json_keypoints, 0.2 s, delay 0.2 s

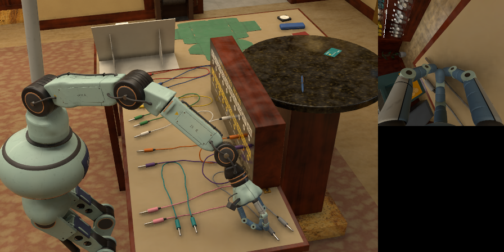R 621 -506 20, 34 -55 -77, -21 75 -63, 6, tips 0 -18 147, 6 7 144, 5 -5 136. Base. Camera 280 -1403 1085, 11 80 -58, 98 -17 -4
{"arm": {"points": [580.1, -440.7, 111.8, 623.3, -516.3, 28.2, 617.8, -496.5, 11.6], "thumb": [0.0, -18.2, 146.7], "index": [6.0, 6.7, 144.4], "middle": [4.7, -4.5, 135.6]}, "base": [0.0, 0.0, 0.000]}

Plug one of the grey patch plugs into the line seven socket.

{"arm": {"points": [580.3, -439.6, 119.4, 624.5, -518.8, 38.8, 617.0, -491.8, 16.2], "thumb": [0.0, -16.1, 146.6], "index": [13.3, 7.4, 146.6], "middle": [-13.9, 7.7, 147.0]}, "base": [0.1, 0.0, 0.000]}
